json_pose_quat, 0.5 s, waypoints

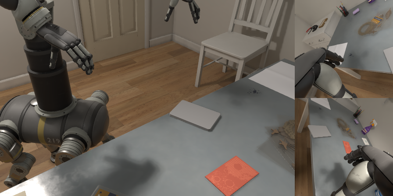R 337 -383 260, 0 -1 -100, 100 4 0, 81, tips 13 -10 103, 18 89 104, 3 90 105, -11 90 102, -24 88 86. L 596 -39 285, 0 0 -100, -100 0 0, 81, tips 13 10 103, 18 -89 104, 3 -89 105, -11 -90 102, -24 -88 86. Camera 610 -921 559, -12 81 -57, 99 15 0
{"right": {"position": [0.337, -0.383, 0.260], "rotation": [0.002, 0.694, 0.720, -0.001], "gripper": 0.081, "thumb": [0.013, -0.010, 0.103], "index": [0.018, 0.089, 0.104], "middle": [0.003, 0.090, 0.105], "ring": [-0.011, 0.090, 0.102], "little": [-0.024, 0.088, 0.086]}, "left": {"position": [0.596, -0.039, 0.285], "rotation": [0.001, -0.707, 0.707, -0.001], "gripper": 0.081, "thumb": [0.013, 0.010, 0.103], "index": [0.018, -0.089, 0.104], "middle": [0.003, -0.089, 0.105], "ring": [-0.011, -0.090, 0.102], "little": [-0.024, -0.088, 0.086]}}

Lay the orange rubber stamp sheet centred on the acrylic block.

{"right": {"position": [0.521, -0.410, 0.254], "rotation": [0.050, 0.540, 0.840, -0.010]}, "left": {"position": [0.596, -0.039, 0.284], "rotation": [0.000, -0.707, 0.707, 0.000]}}
